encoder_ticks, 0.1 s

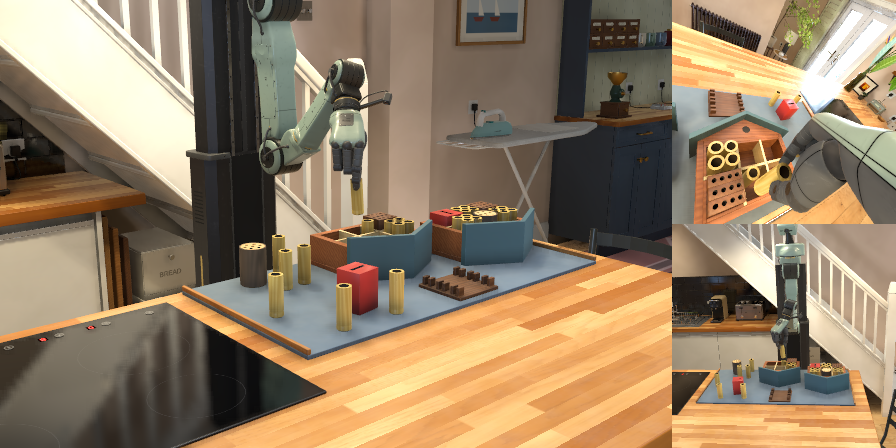R joints 2 -4 141 -25 -110 35, 446 -77 1129, 1 7 -100, 64 -77 -5, 12, tips 20 35 149, 21 77 150, 8 53 80, -13 49 72. Torso joints 831. Base. Camera 1713 -1405 1494, -69 68 -25, 71 71 0
2072,2007,3654,1765,802,2447,12,20,35,149,21,77,150,8,53,80,-13,49,72,831,0,0,2048

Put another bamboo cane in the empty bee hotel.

2070,2004,3651,1765,806,2450,0,20,40,147,22,72,149,8,53,81,-13,49,72,831,0,0,2048
